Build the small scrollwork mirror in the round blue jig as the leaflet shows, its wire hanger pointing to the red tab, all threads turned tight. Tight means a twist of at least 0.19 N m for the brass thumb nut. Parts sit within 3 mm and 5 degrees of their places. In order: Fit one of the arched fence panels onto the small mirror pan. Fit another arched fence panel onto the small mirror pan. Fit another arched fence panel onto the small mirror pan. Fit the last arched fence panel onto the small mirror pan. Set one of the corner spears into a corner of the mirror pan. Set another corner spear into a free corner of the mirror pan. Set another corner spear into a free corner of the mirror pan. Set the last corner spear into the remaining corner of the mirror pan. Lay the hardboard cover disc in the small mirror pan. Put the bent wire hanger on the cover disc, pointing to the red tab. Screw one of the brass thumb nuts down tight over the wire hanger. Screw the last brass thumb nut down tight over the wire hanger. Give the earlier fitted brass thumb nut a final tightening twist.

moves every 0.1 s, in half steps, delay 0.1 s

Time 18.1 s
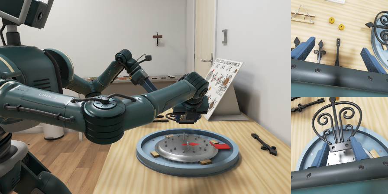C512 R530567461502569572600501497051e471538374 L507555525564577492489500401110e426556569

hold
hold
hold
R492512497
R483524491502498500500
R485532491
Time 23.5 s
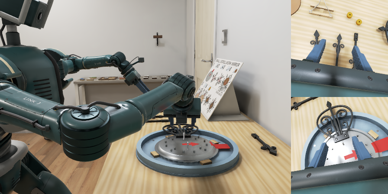C512 R524565445518570569597500474059e463538352 L497559549564577495492500400063e393523581

R482490415498536502500 L461514593500496500500e429514487
R482490415496538502500 L461516593500496500500
R482488415496538502500 L461516593500496500500
R480488413498538502500 L461516595502494500500
R480488411498538502500 L461514595
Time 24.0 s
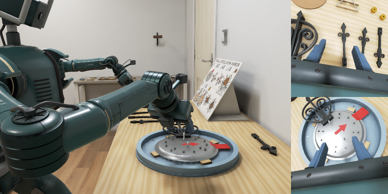C512 R517562419542572555579501439059e448533333 L485563578565576498497500400063e376525578

R482488411498538502500 L459516593500496500500e465510486
R482488413496536502500 L460516591500496500500e475512490
R480488413496536504500 L462516591500496500500e485512493
R480488411498538504500 L462518589502496502500e490510495
R480488411498538502500 L471520566502496500500
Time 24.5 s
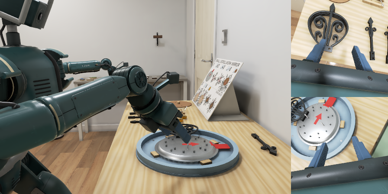C512 R513559397555574538556501417059e432529321 L476567600564577500500500400063e370528575

R478490411498538502500 L481522543500496500500
R476490410498538504500 L491514521
R478490411498536504500 L498504506
R478488411498538504500
R478490417498536502500
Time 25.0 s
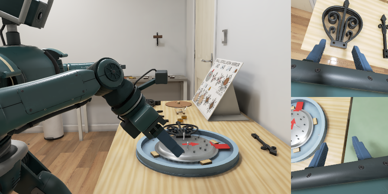C512 R506556373563576516523501403059e416525315 L473570606564577501501500400063e369528575

R481490431498528502500
R486494449498520502500
R494498472500512502500
R497500492
R500500500
